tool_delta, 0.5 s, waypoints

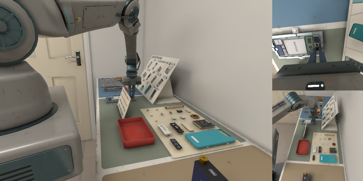R -25 291 861, 0 100 0, 97 0 25, 9. Base. Camera 323, 0 29 96, 100 -1 0

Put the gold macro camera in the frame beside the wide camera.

R500500503500500500499 B500500500
